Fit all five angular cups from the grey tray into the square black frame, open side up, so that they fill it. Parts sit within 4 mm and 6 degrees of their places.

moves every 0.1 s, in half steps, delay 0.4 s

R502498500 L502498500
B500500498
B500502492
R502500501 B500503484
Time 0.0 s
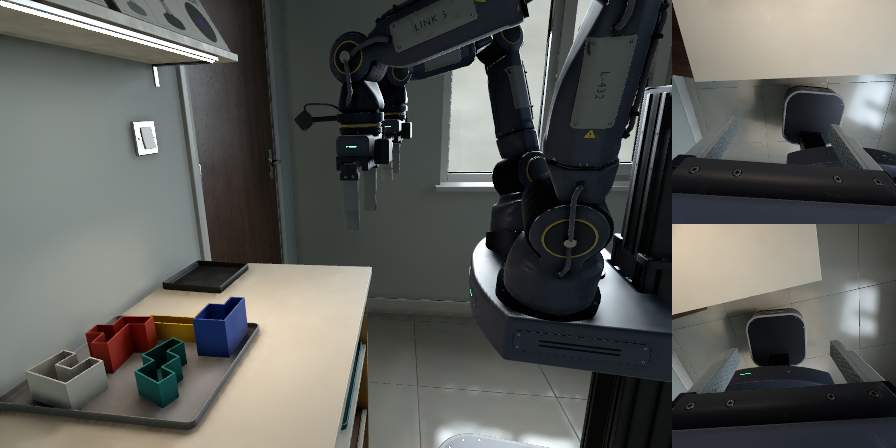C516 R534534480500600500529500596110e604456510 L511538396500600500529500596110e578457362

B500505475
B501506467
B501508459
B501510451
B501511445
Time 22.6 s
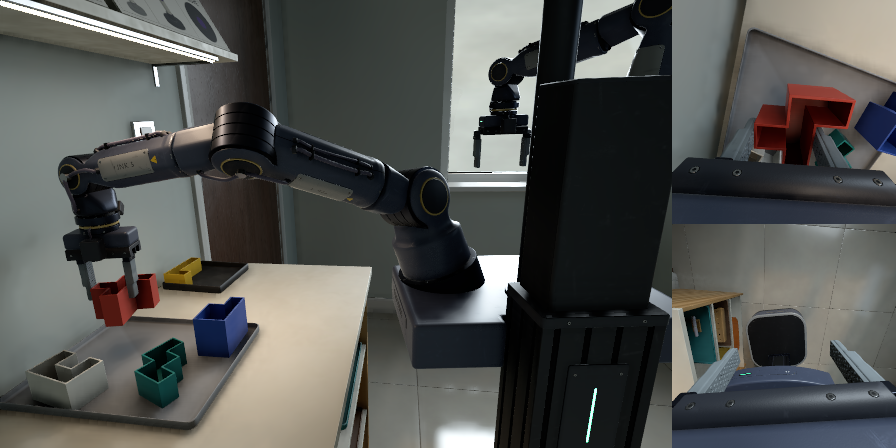C516 R610534507500600500600500499110e658456448 L394577417500600500599500511062e468505394

L516498583500460502500
L515498579500462502500
L516496581502460500500
L514498581502460500500
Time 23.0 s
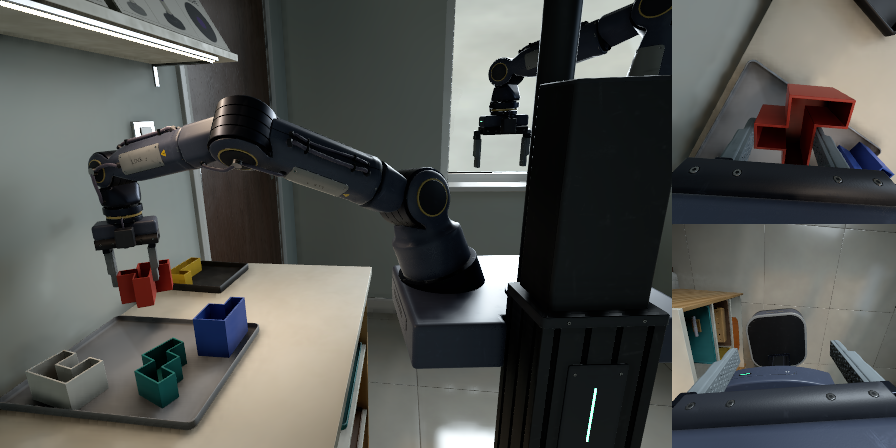C516 R610534507500600500600500499110e658456448 L397577434500600500592500538062e466503401

L513498579502460500500
L514496581500460500500e491498554
L515496579500460500500
L515496579500462500500
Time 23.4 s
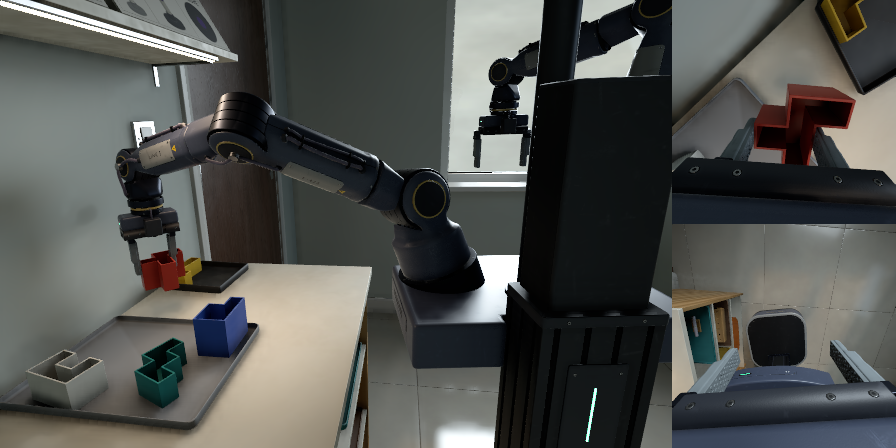C516 R610534507500600500600500499110e658456448 L400577451500600500578500563062e464501409

L515498577502462500500
L513498577502462501500
L512500573500464502500
L511502561500470500500
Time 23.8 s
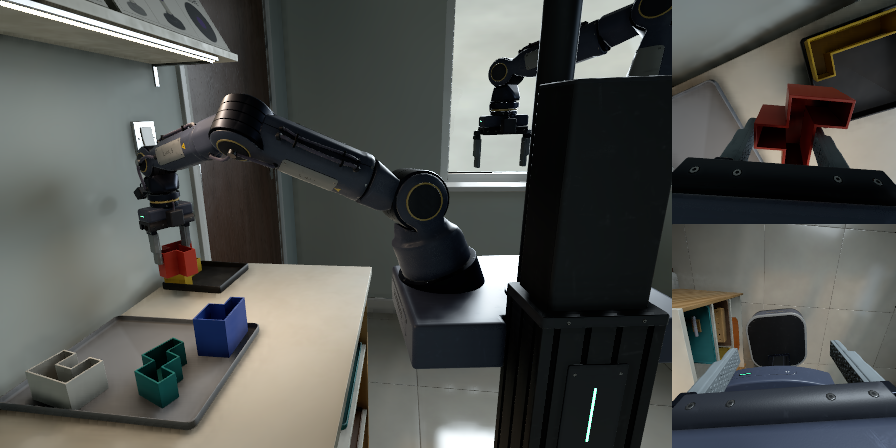C516 R610534507500600500600500499110e658457448 L402577468500600500557500582062e462501419

L510516541500480500500
L507526519502488500500
L503528505
L502520500
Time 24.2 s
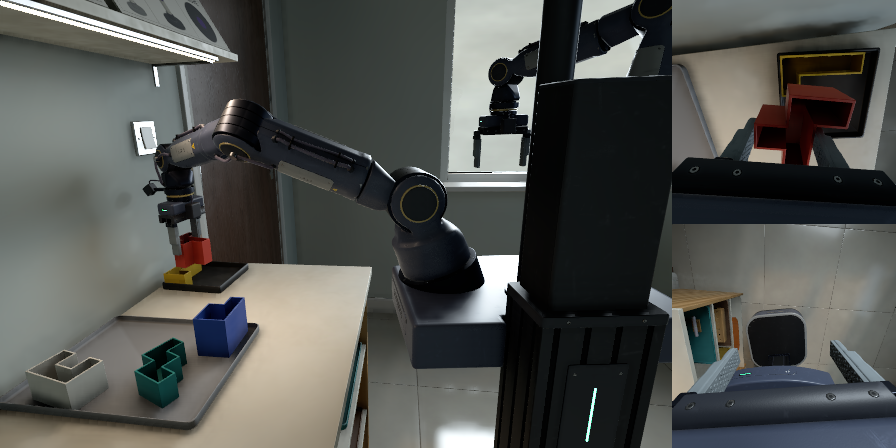C516 R610534507500600500600500499110e658457448 L405577484499600500533500594062e460503430

L502510500
hold
hold
hold
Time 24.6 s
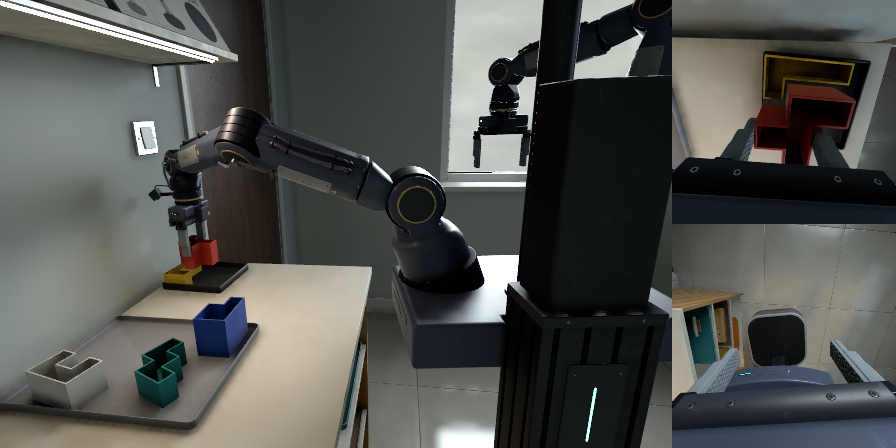C516 R610534507500600500600500499110e658457448 L406582490500600501522499597062e459507434

hold
hold
L501496496
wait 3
L504502499498498500500
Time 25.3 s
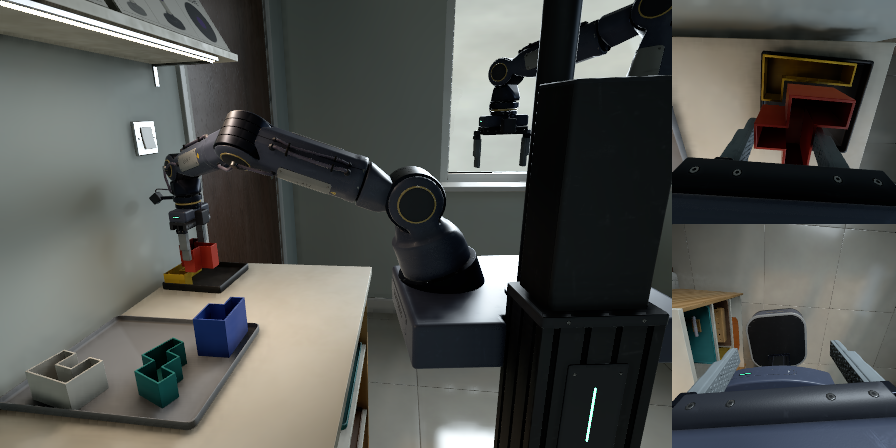C516 R610534507500600500600500499110e658457448 L406584490500600501523499597062e459508434

L504506499
L504510499
L503514497
L501524498
L498532500e491528498
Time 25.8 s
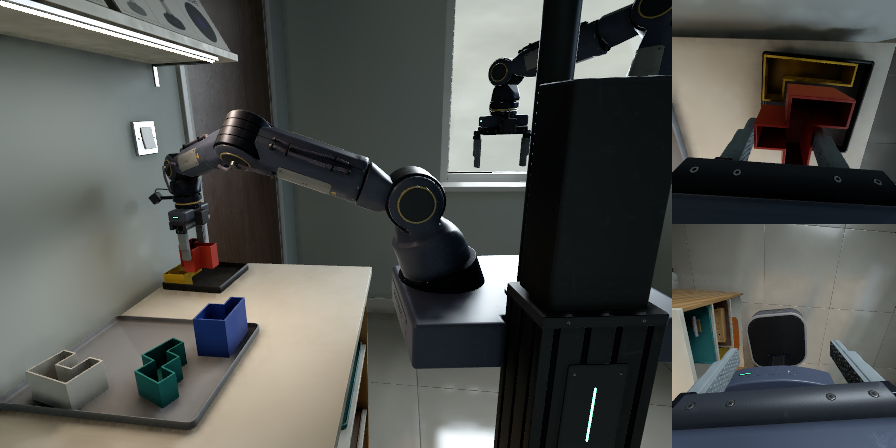C516 R610534507500600500600500499110e658457448 L406584490500600500522500597062e459508434

L498528500e491530496
L500520498
L501516496
L501518496
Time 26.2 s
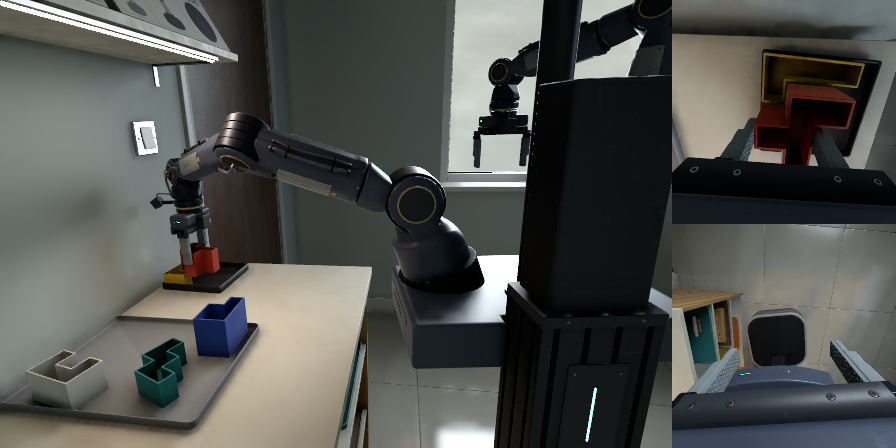C516 R610534507500600500600500499110e658457448 L406587489500600500522500598062e458509434

L501516496
L501508498
hold
hold
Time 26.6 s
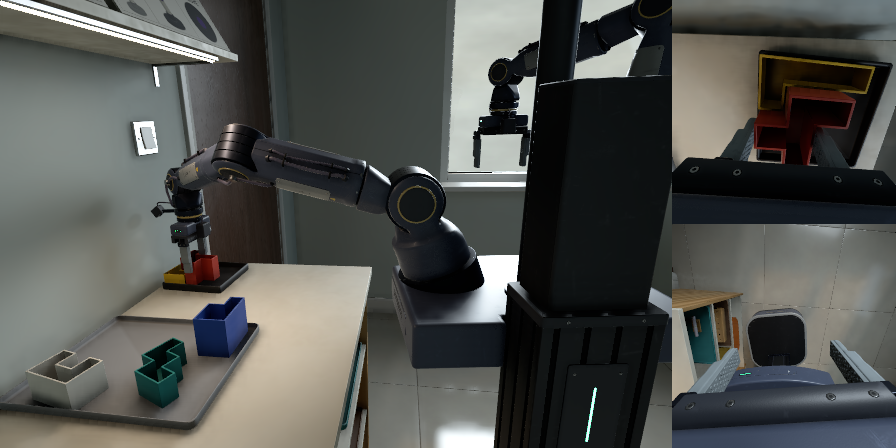C516 R610534507500600500600500499110e658457448 L405593490500600500522500598062e457514434

L501498498500500500510
hold
hold
hold
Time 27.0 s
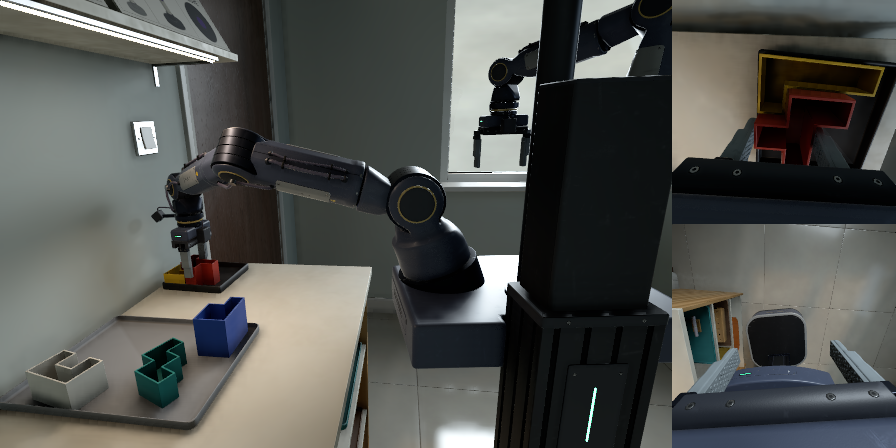C516 R610534507500600500600500499110e658457448 L405595489500600500522500598062e456515433

hold
L502498500
hold
hold
hold
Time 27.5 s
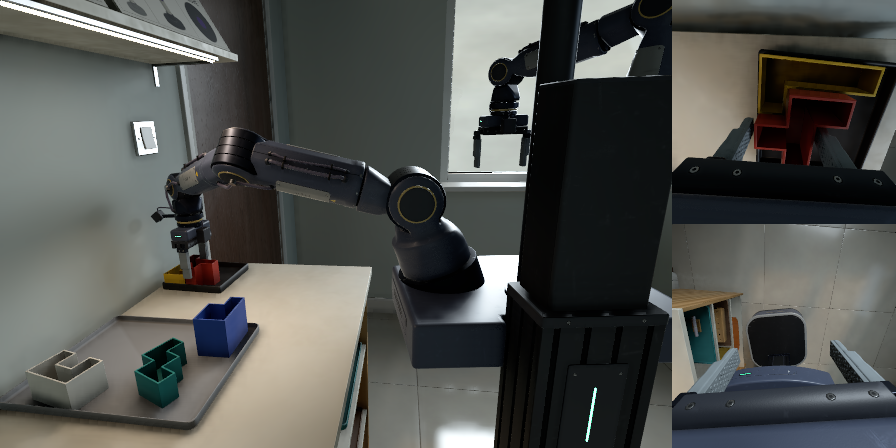C516 R610534507500600500600500499110e658457448 L405595489500600500522500598072e456515433

L501486498
L501470498
L503446495
L504434491500498500460
L505444472500490500460
L508464451500482500460
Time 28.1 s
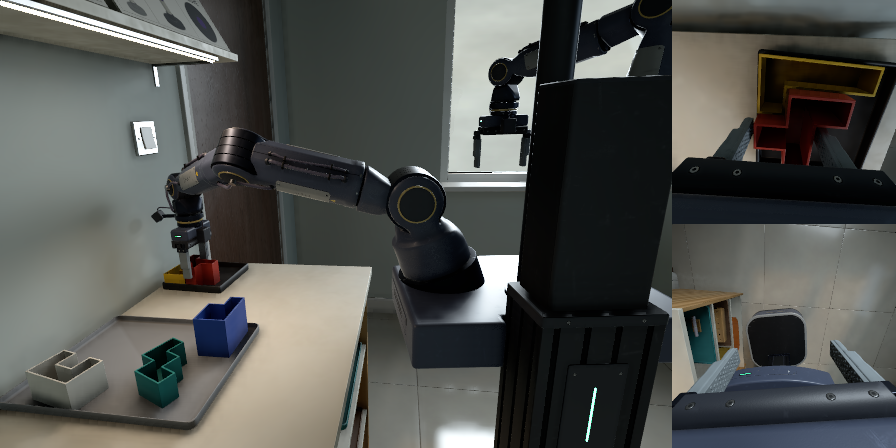C516 R610534507500600500600500499110e658457448 L405595489500600500522500598072e456515434

L511480421500472500500
L516492405500464500500
L517496395500460500460
L518498397500460500472
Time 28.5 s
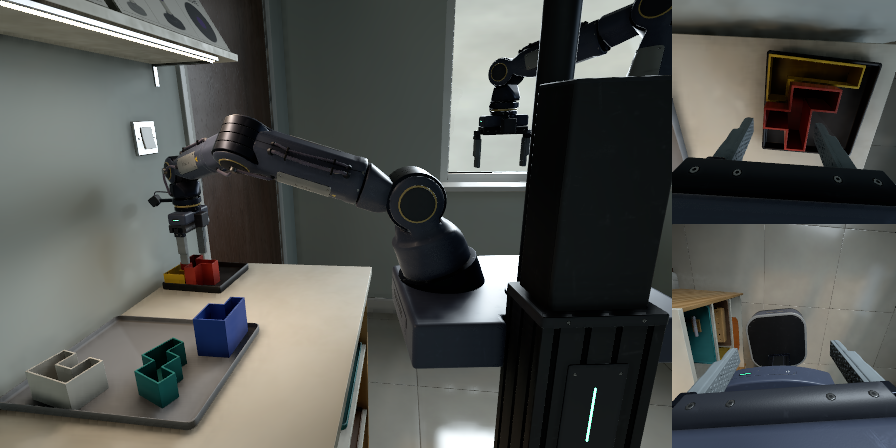C516 R610534507500600500600500499110e658457448 L406585488500600500521500598072e458509431

L518498397500462500500e536458444
L517498395500462500500e537460450
L516498397502462500500e536464454
L517498393502460500500e536470454
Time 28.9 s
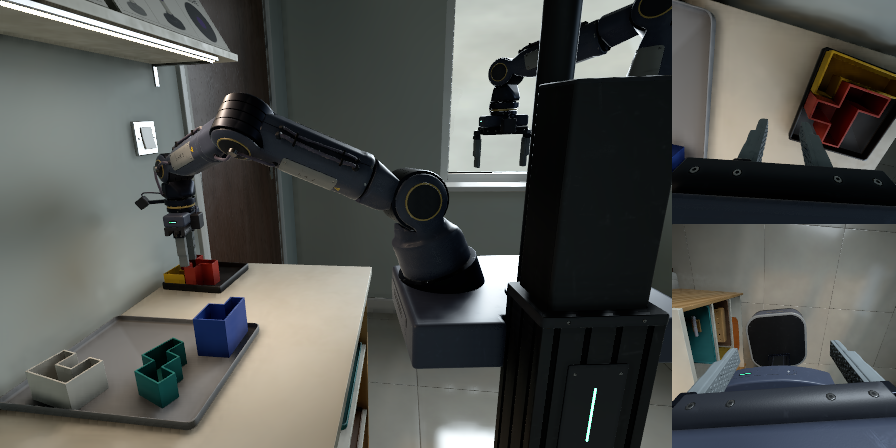C516 R610534507500600500600500499110e658457448 L408582469499600499496501600032e463500418

L517498395500460500500
L517498395500462500500
L517498395500462500500
L516498397500462500500
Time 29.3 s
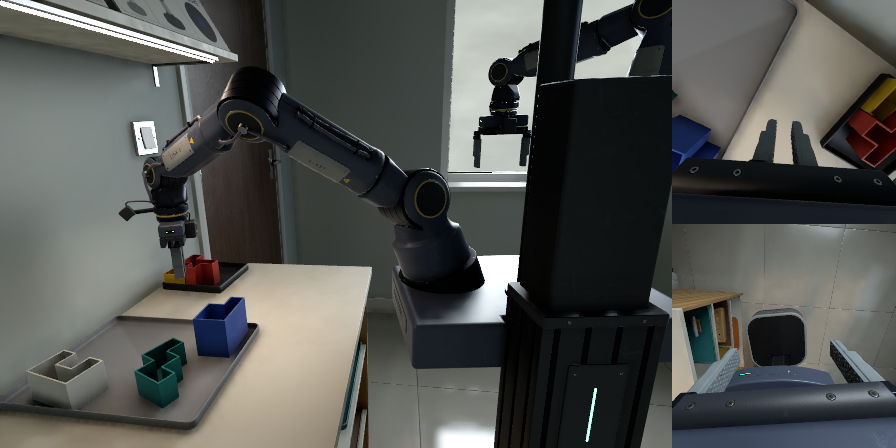C516 R610534507500600500600500499110e658457448 L411582448499600500469500595017e471492407

L516498397500462500500
L516498397500460498500
L515498404500462498500
L515498412500466500500
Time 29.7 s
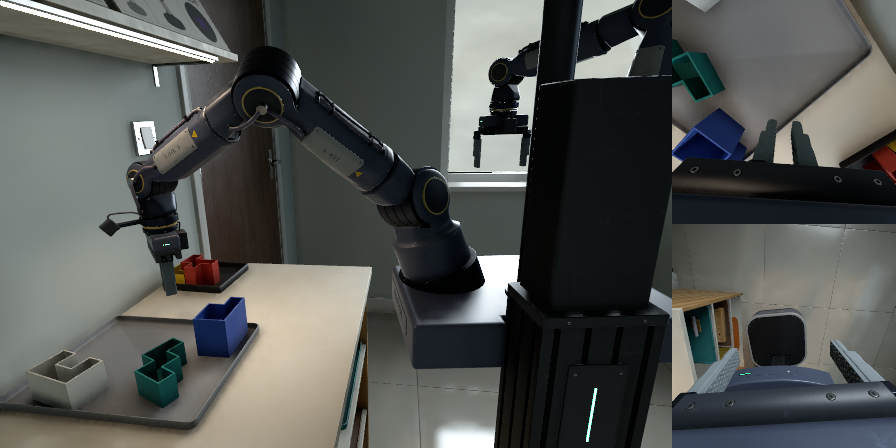C516 R610534507500600500600500499110e658457448 L415582427499600500444499583017e478486399

L514500431500476500500
L508500457498484500500
L503500481
hold
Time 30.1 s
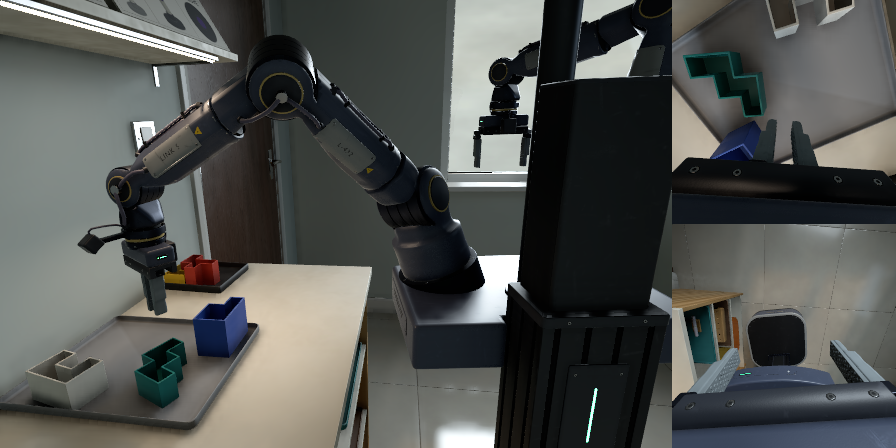C516 R610534507500600500600500499110e658457448 L417582406500600500423500564017e484484392

hold
hold
hold
hold
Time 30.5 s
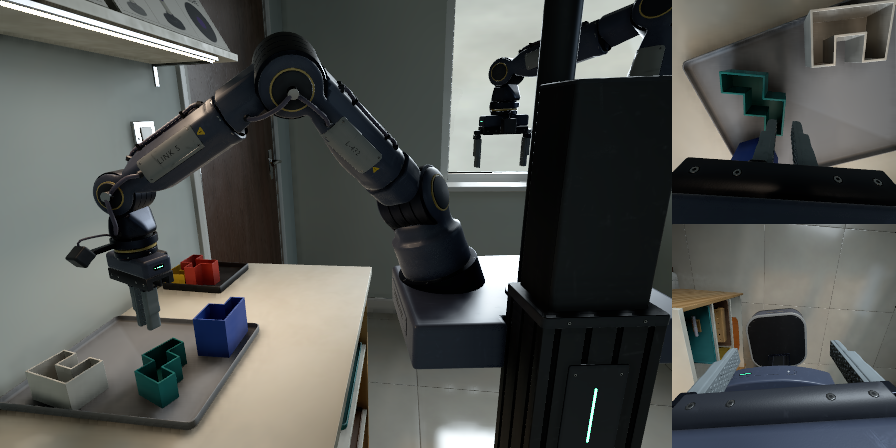C516 R610534507500600500600500499110e658457448 L419582396500600499415500553017e487484389

L502498501
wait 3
L502508500
L502518501
L502538501
L502552500
L504560499
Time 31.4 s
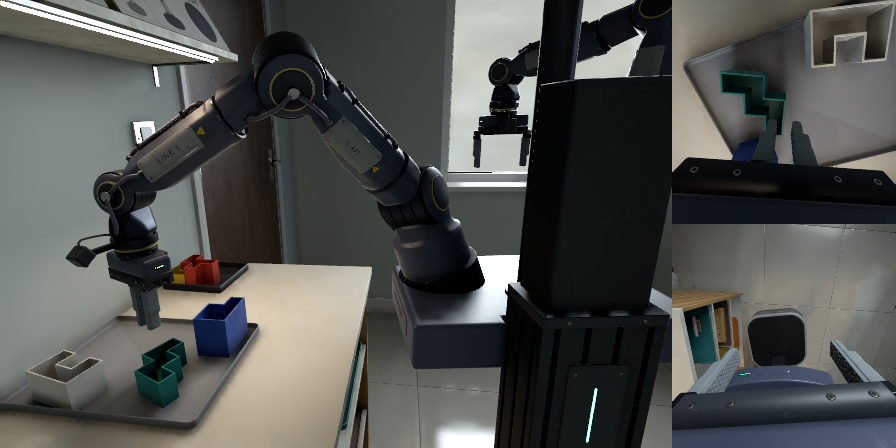C516 R610534507500600500600500499110e658457448 L419582396500600499416500554017e487484390

L502556500
L502544500
L502528500
L502512500
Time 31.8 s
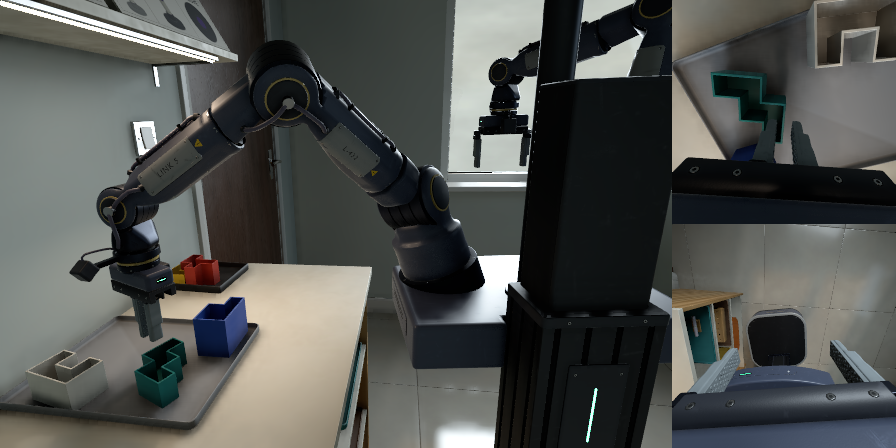C516 R610534507500600500600500499110e658457448 L419589396500600499415500553017e484487388

hold
hold
L502498500502500500483
hold
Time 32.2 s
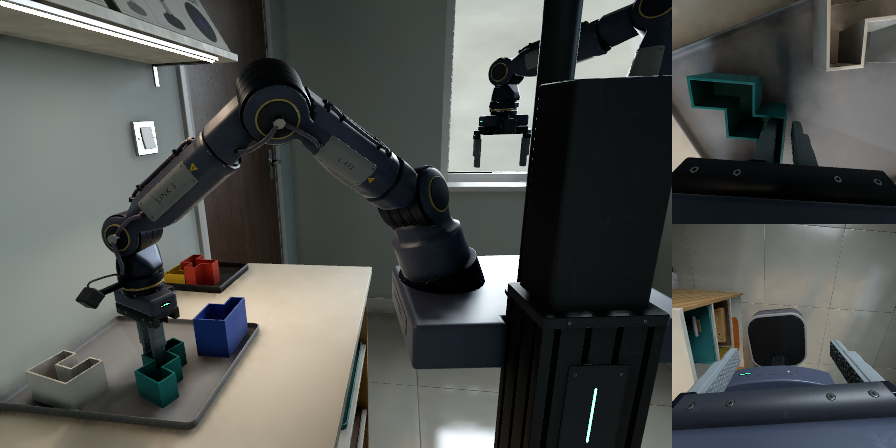C516 R610534507500600500600500499110e658457448 L419599396500600499416500554017e481493386

hold
hold
hold
hold
hold
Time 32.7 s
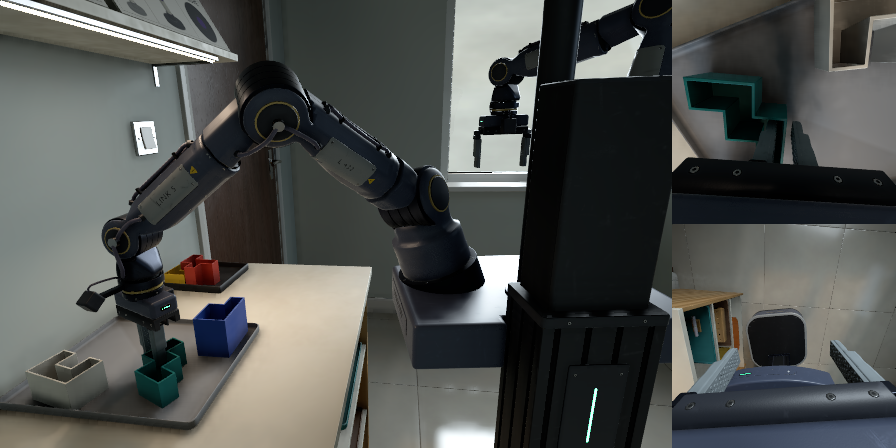C516 R610534507500600500600500499110e658457448 L419599396500600500416500554017e481493386

hold
L502486500
L502470500
L502442500
L502422500
L502410500
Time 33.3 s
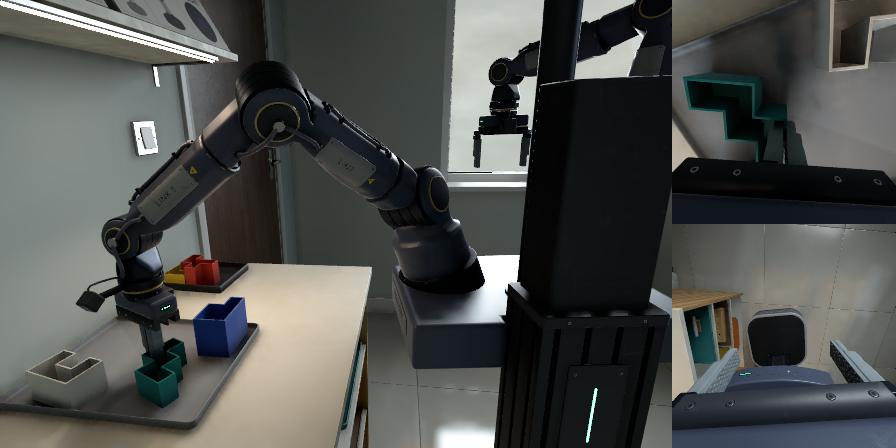C516 R610534507500600500600500499110e658457448 L419599396500600500415500553002e481493386

L502416500500502500500e524456523
L500436500500514500500e518468516
L500458500500532500500e513486503
L502478500500554500500
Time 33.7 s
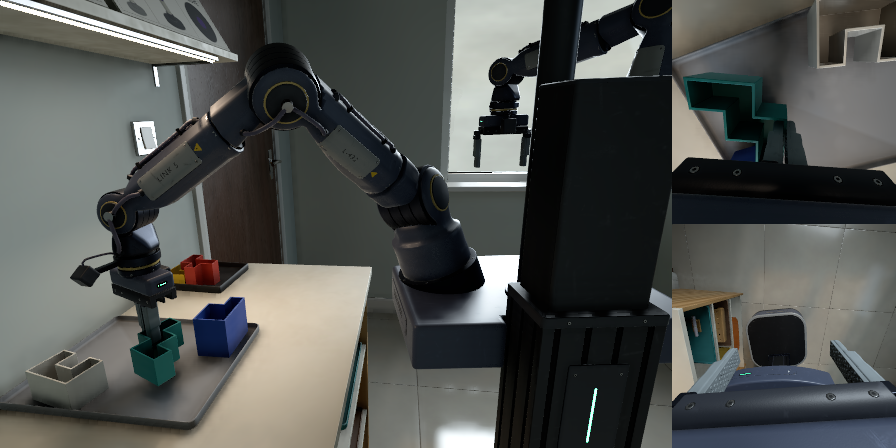C516 R610534507500600500600500499110e658457448 L419587396500600500416500554002e484488388

L502490500500572500500
L502498500500588500500
L502500500500602500500
L502498500498610500500
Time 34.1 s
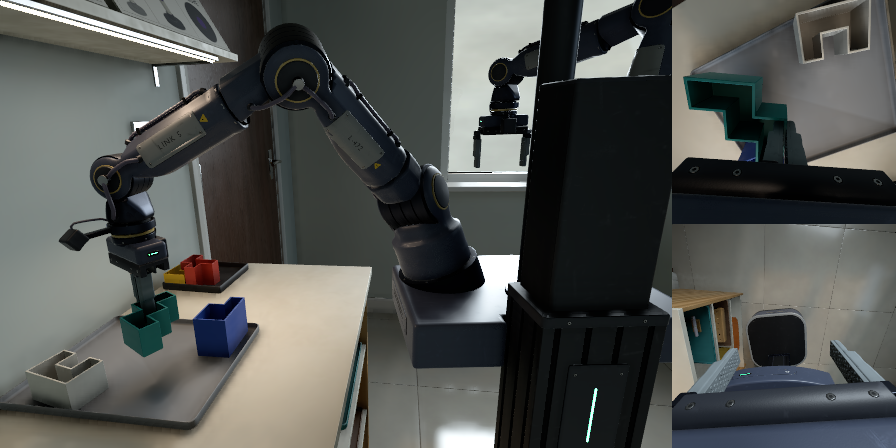C516 R610534507500600500600500499110e658456448 L419575396500600500425500566002e489481390

L504498499498610500500
L502498500500598500500
L502498501500584500500
L501498514500564500500
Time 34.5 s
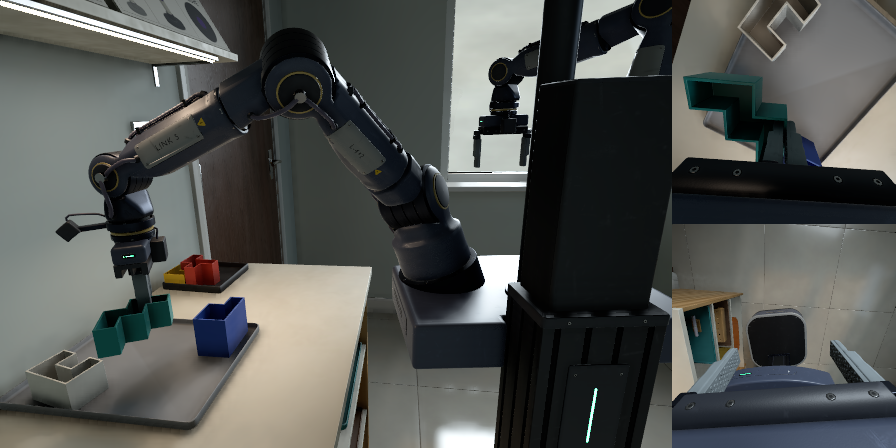C516 R610534507500600500600500499110e658457448 L419575396500600500480500598002e490484385

L500498535498548500500
L498498566500540500500
L496496592500538500500
L496498610500538500500
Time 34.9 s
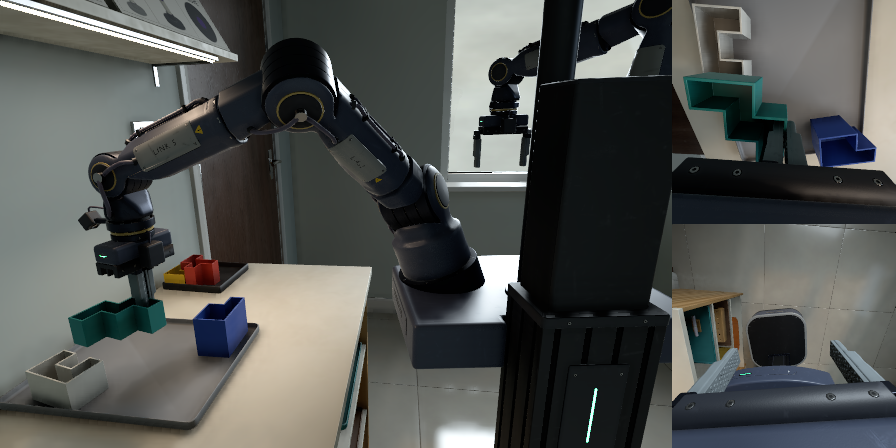C516 R610534507500600500600500499110e658457448 L419575397500600500544500590002e491488380

L497498614500538500500
L497498612500538502500
L497496612500538502500
L495498613500538500500
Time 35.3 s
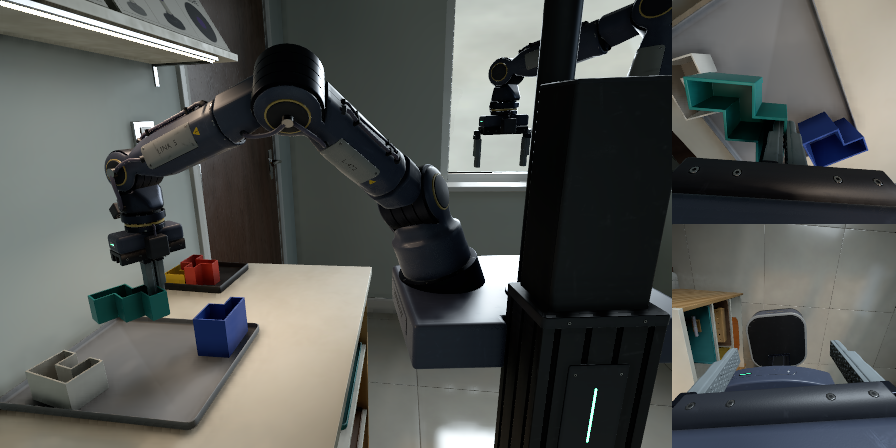C516 R610534507500600500600500499110e658457448 L418575411500600500568500573002e487489382

L496498616500540500500
L495498614500538500500
L495496614500538502500
L496498610500538502500
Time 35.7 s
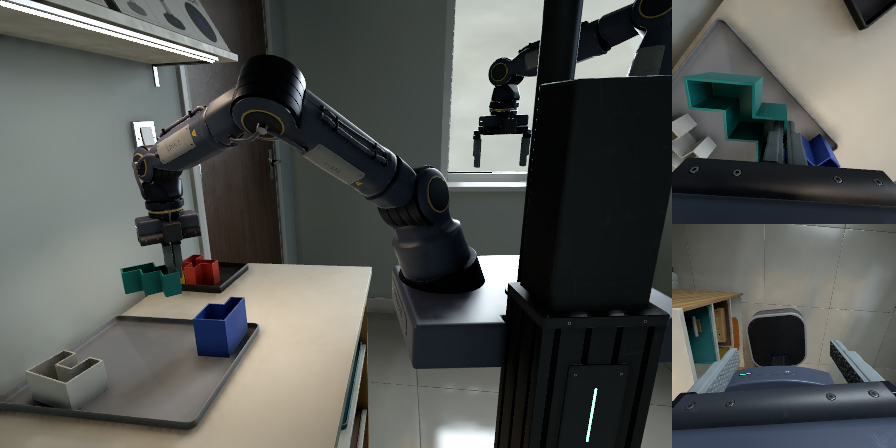C516 R610534507500600500600500499110e658456448 L417575435500600500586500552002e479491390

L497498614500540500500
L495498613500538500500
L495498614500538502500
L495498613500538502500
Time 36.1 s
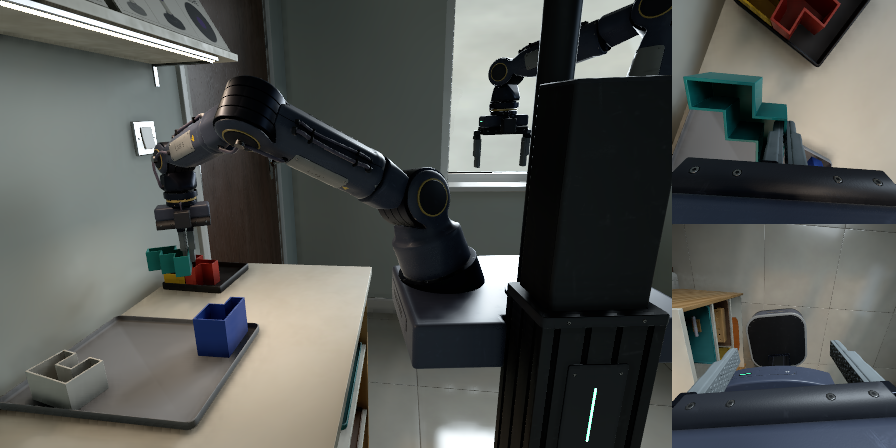C516 R610534507500600500600500499110e658456448 L416575455500600499595500530002e470496402

L497498614502538500500
L495498606500530500500
L496502594500522502500
L498516566500514502500
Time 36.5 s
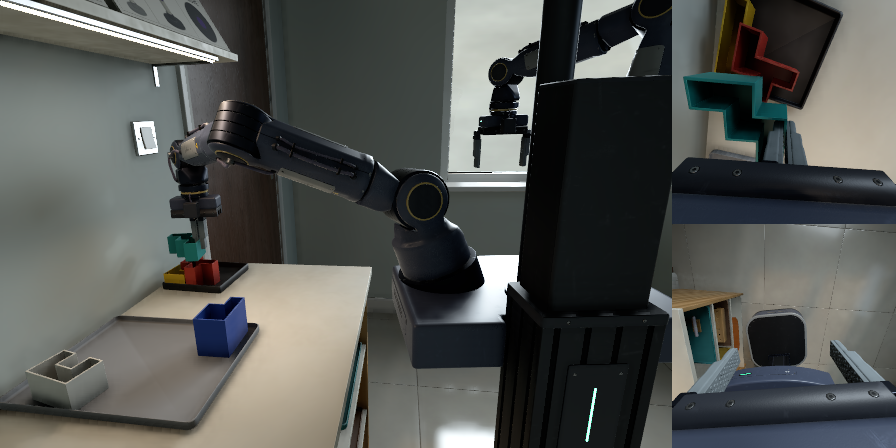C516 R610534507500600500600500499110e658456448 L415575482500600499600500499002e461504417

L500528535
L501530514
L501522504
L501512498
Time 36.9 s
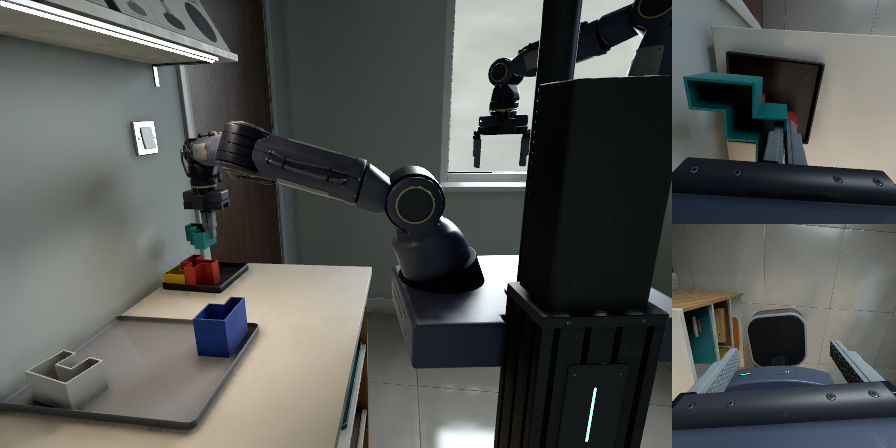C516 R610534507500600500600500499110e658456448 L414576503500600499598499479002e458512437

hold
hold
hold
hold
